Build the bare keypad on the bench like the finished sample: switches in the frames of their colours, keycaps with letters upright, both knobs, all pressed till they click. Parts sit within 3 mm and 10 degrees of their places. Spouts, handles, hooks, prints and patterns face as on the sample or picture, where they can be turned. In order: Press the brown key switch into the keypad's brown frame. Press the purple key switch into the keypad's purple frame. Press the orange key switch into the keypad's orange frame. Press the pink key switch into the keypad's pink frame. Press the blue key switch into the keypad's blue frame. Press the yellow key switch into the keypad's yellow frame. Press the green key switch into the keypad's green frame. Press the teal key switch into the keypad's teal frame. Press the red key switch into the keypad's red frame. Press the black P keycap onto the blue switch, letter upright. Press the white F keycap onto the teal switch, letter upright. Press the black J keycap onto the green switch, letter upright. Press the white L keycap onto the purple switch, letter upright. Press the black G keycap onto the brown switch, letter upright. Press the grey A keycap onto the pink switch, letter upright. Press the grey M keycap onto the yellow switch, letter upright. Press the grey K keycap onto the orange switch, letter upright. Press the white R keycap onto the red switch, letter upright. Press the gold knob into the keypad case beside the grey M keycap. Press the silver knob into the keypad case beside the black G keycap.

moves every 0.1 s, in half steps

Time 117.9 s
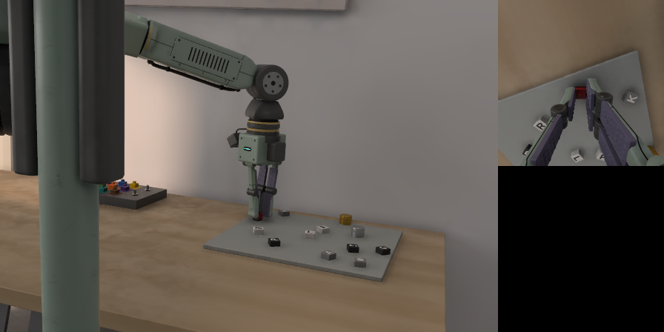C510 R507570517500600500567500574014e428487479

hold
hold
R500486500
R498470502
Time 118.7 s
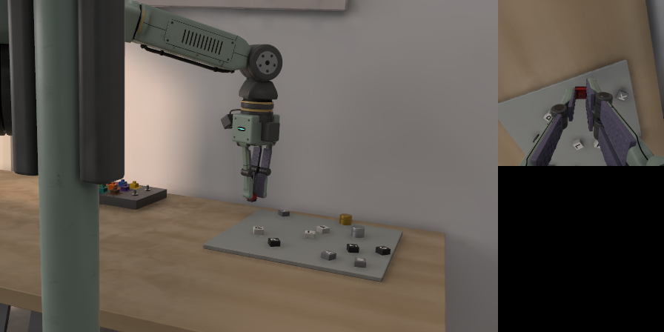C510 R502560520500600500565499576014e424482477

R409498553498488500500
R398500558500488502500
R390500561500486502500
R392500561500486500500
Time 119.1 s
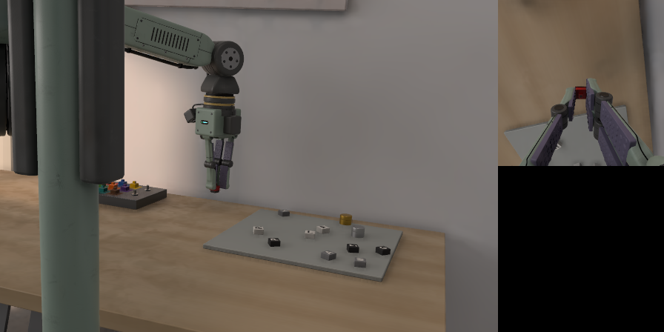C510 R485560530500600500560500580014e414482474

R389500563500486500500
R389502563502486500500
R394500561502486502500
R389500563502486502500
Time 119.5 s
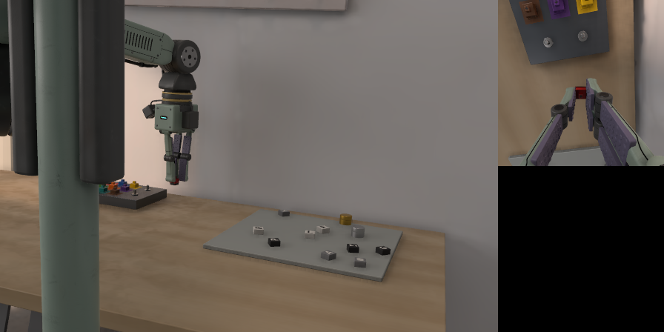C510 R462560543500600500551500586014e406485472

R394500561500486500500
R392502561500486500500
R394502559502486500500
R400504556502488502500
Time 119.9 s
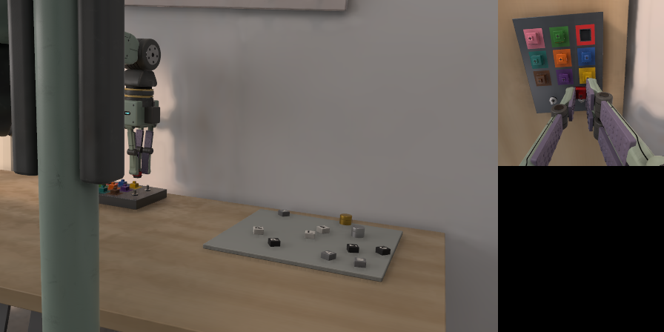C510 R437560557501600499541500591014e405490473

R418514546502490502500
R439524537502492502500
R465528524
R487520510
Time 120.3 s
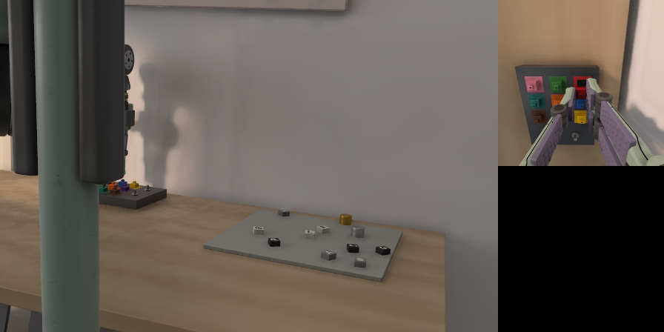C510 R424563564500600500536500593014e408496475

R498510504500500500500
hold
hold
hold
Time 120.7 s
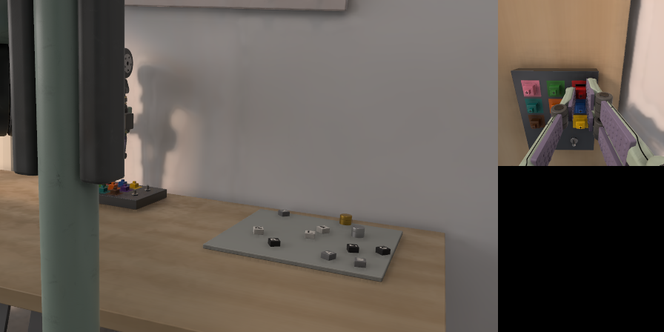C510 R423565565500600500536500593014e409497476

R500504500
R500508500
R500510500
R500510500
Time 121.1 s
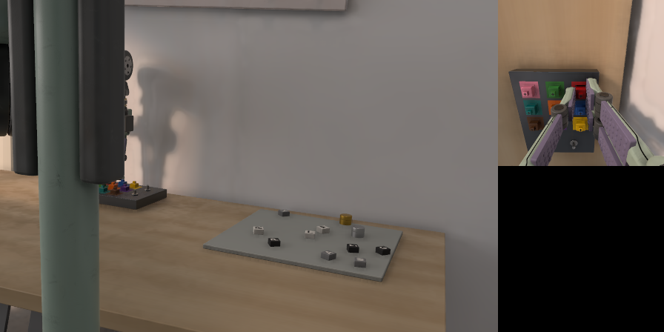C510 R423567565500600500536500593014e409498476

R500512500
R500512500
hold
hold
R500514500
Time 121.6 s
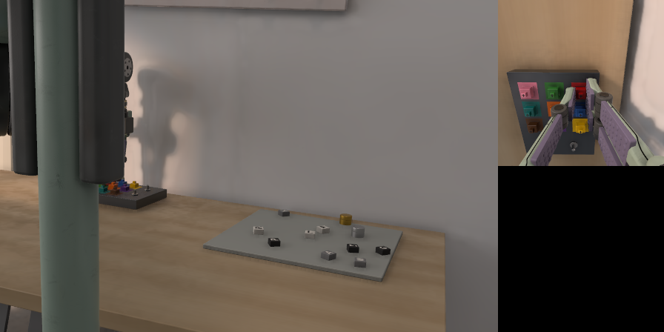C510 R423567565500600500536500593014e409498476

R500520500
R500524500
R502528500
R502530500
hold
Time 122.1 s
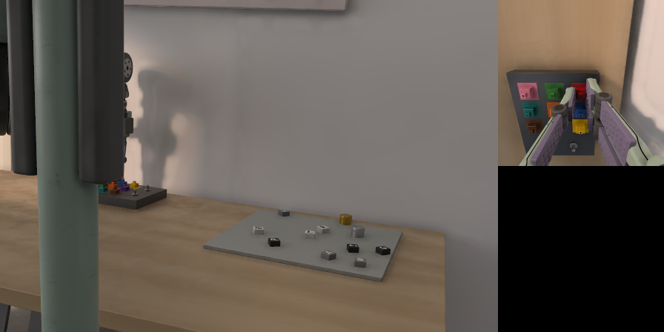C510 R423568565500600500536500593014e409499476

hold
R502520500
R502510500
R502502500
R502496500
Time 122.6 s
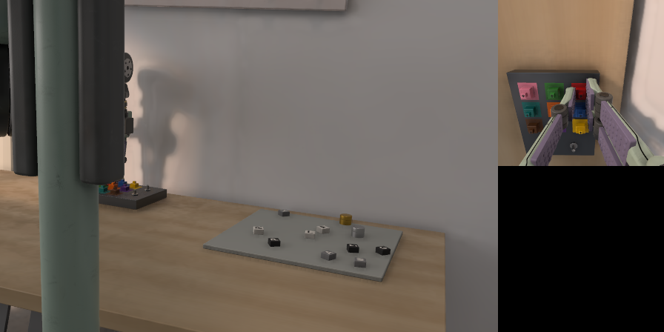C510 R423568565500600500536500593014e409498476

hold
hold
R502496500500500500512
hold
R500496500
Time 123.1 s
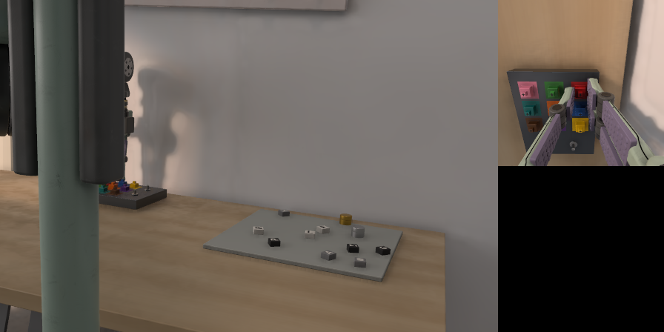C510 R423567565500600500536500593021e409498476

hold
hold
hold
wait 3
R500486500
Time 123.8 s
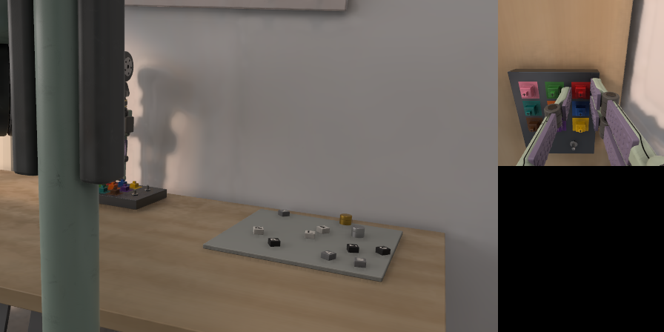C510 R423567565500600500536500593026e409498476

R498470498
R491448493500506500500
R478434481500514500500
R458428463500528500500
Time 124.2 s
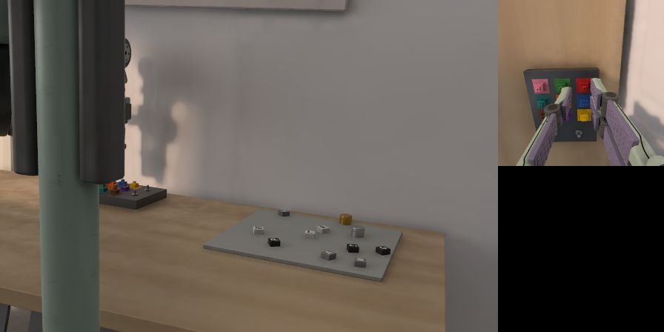C510 R421558563500600500540500592026e406493474

R438426444500542500500
R418428429500554500500
R407430420498564498500
R406450416498566498500
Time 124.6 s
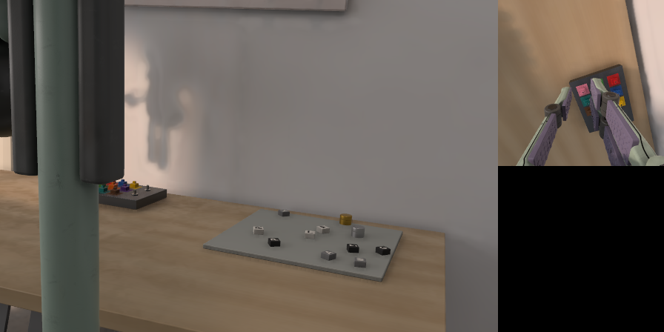C510 R408544552499600501565500576026e389482461

R404470415498566500500
R406486416498564500500
R411496420498560500500
R427500437498550500500
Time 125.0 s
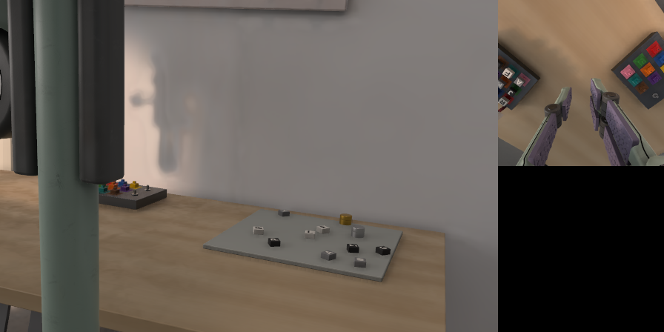C510 R387538533500600501594500535026e374479443

R444502451498538500500
R469502472498524500500
R486502486
R496500498
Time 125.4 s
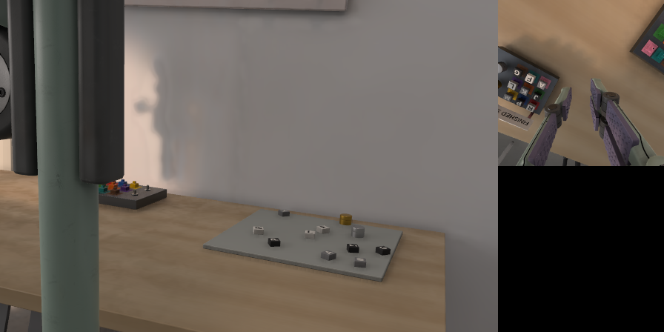C510 R379539526500600500599500516026e370479436

R498500500500500500500
hold
hold
R513502496
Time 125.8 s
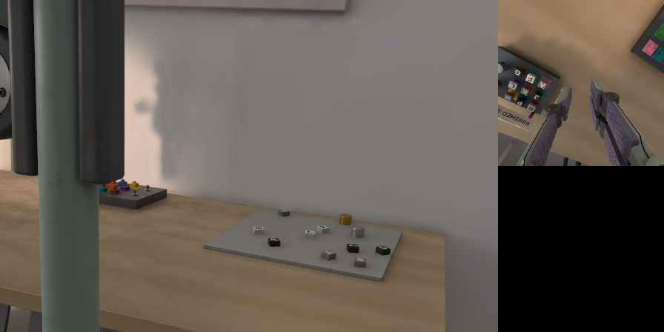C510 R379539526500600500599500516026e369479436

R530506490
R557510481
R582516472
R605520465e495504493
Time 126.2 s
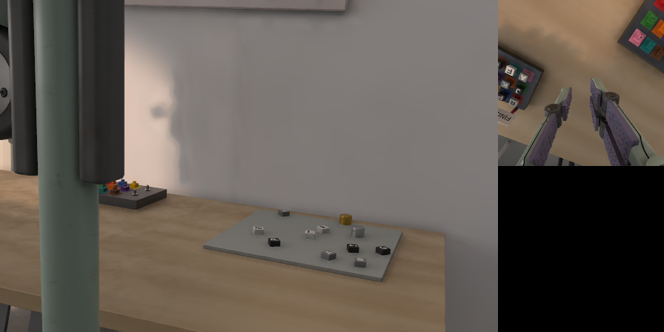C510 R389541522500600500599500516026e369477434

R620522459e492524503
R622524457
R626524457498498498500
R624524457
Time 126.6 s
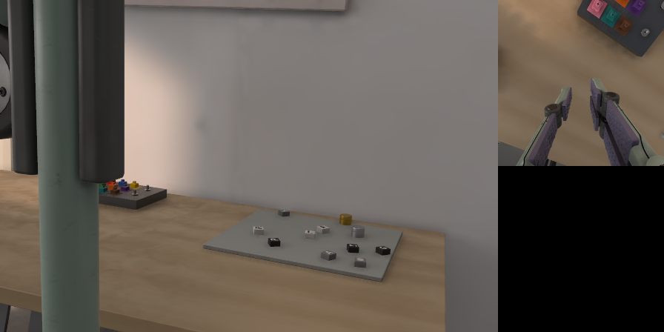C510 R414545514500600500599500517026e369480436

R624524459
R626524457
R624522457500498500500
R624524457e533522557
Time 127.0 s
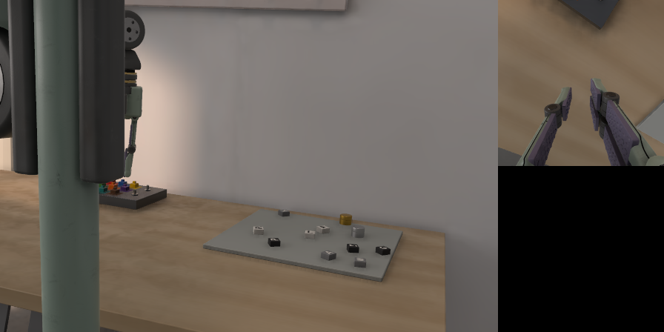C510 R440550505499600500598501518026e375478443

R626524457e538536565
R624524459e548526566
R624522457
R624522457500498498500
